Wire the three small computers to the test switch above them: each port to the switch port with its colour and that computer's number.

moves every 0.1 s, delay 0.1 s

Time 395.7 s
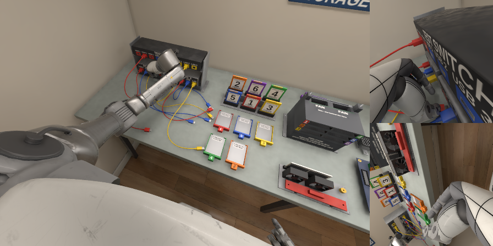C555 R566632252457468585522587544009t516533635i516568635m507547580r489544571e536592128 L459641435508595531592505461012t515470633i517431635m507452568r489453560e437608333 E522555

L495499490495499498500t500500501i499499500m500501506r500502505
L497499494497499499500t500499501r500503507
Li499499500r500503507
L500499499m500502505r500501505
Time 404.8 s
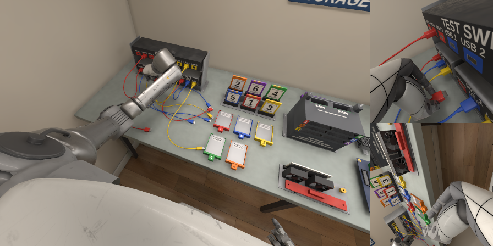C555 R566632252457468585522587544009t516533635i516568635m507547580r489544571e536592128 L455641426507597522592502462004t516463634i517434635m507452568r488453560e433610330 E522555

Lt505463482
L501499500t505463482
L503499505499499500500t505463482
L505499511499498500500t505463482
L507498514500498501500t505463482
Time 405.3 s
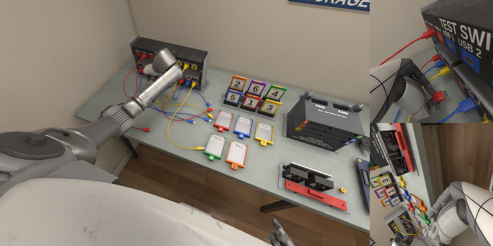C555 R566632252457468585522587544009t516533635i516568635m507547580r489544571e536592128 L456641428507597521593502462004t516463634i517434635m507452568r488453560e434609331 E522555

L507498513500498501500t505463482
L506498510t505463482
L504498507t505463482
L502499504t505463482
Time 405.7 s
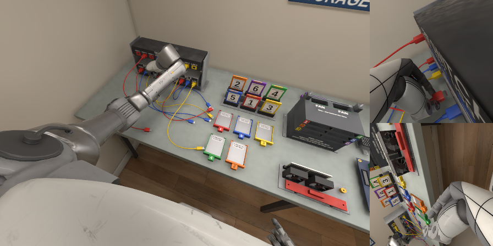C555 R566632252457469585522587544009t516533635i516568635m507547580r489544571e536592128 L458641433505598521594502465004t516463634i517434635m507452568r488453560e440605335 E522555

L501499503t505463482
L501499503t505463482
L502499503t505463482
L502499504t505463482
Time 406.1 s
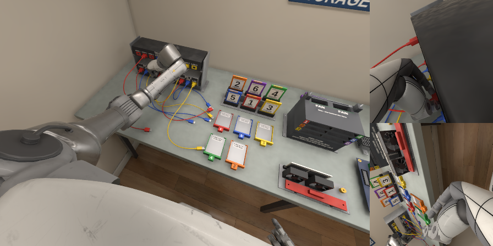C555 R566632252457468585522587544009t516533635i516568635m507547580r489544571e536592128 L459641435505598521594502465004t516463634i517434635m507452568r488453560e442604337 E522555

L503500505t505463482
L504500506t505463482
L504500507t505463482
L504500507t505463482
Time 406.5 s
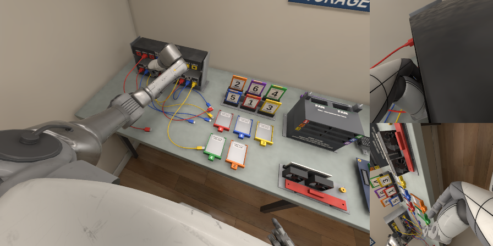C555 R566632252457468585522587544009t516533635i516568635m507547580r489544571e537592129 L460641437505598520594503465004t516463634i517434635m507452568r488453560e444603338 E522555

L504501506t505463482
Lt505463482
L502498501t505463482
Lt505463483
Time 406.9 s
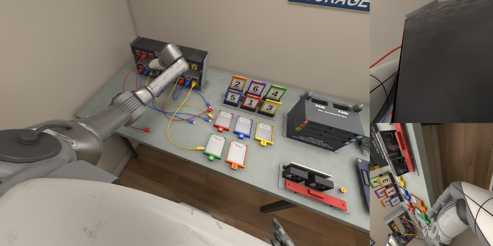C555 R566632252457469585522587544009t516533635i516568635m507547580r489544571e536592128 L460641438505598521594503465004t516463634i517434635m507452568r488453560e445601339 E522555

Lt505463483
Lt505463482
Lt505463482
Lt505463482
